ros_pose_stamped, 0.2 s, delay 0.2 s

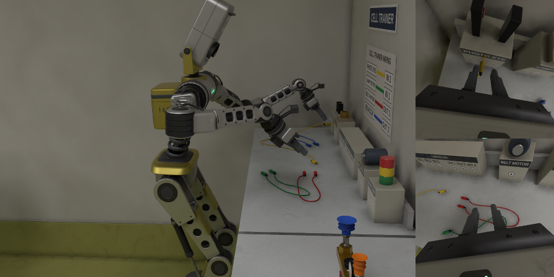R 444 -274 145, 63 31 -71, 44 -90 0, 28. L 603 465 83, 60 -1 -80, -2 -100 0, 28. Base. Camera 353 -1710 600, -15 95 -27, 99 14 -5
right_pose: {position: {x: 0.4441, y: -0.2740, z: 0.1451}, orientation: {x: -0.900, y: -0.210, z: -0.371, w: 0.088}}
right_gripper: {position: 0.0279}
left_pose: {position: {x: 0.6027, y: 0.4651, z: 0.0833}, orientation: {x: 0.948, y: -0.007, z: 0.317, w: 0.004}}
left_gripper: {position: 0.0275}
base: {forward: 0.0000, left: 0.0000, turn_left: 0.000}

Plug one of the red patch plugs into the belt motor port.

right_pose: {position: {x: 0.4608, y: -0.2453, z: 0.1228}, orientation: {x: -0.869, y: -0.340, z: -0.335, w: 0.129}}
left_pose: {position: {x: 0.5476, y: 0.4080, z: 0.1143}, orientation: {x: 0.940, y: -0.059, z: 0.336, w: 0.024}}
base: {forward: 0.0002, left: 0.0000, turn_left: -0.001}
